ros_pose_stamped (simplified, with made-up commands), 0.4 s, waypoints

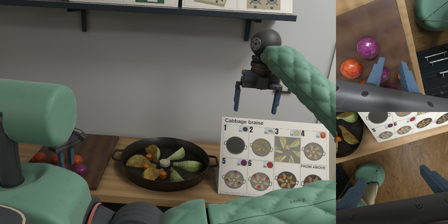R 529 -546 380, 0 0 -100, 0 -100 0, 110. L 565 119 84, 1 -1 -100, -88 48 -1, 32. Camera -409 -330 705, 93 6 -36, 9 -99 5
right_pose: {position: {x: 0.5287, y: -0.5460, z: 0.3798}, orientation: {x: -1.000, y: 0.000, z: 0.001, w: 0.001}}
right_gripper: {position: 0.1100}
left_pose: {position: {x: 0.5652, y: 0.1188, z: 0.0843}, orientation: {x: -0.511, y: 0.860, z: -0.004, w: 0.001}}
left_gripper: {position: 0.0315}

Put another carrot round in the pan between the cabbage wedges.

right_pose: {position: {x: 0.5284, y: -0.5459, z: 0.3801}, orientation: {x: -1.000, y: 0.000, z: 0.001, w: 0.001}}
left_pose: {position: {x: 0.5510, y: 0.1805, z: 0.0638}, orientation: {x: -0.511, y: 0.860, z: -0.002, w: 0.001}}
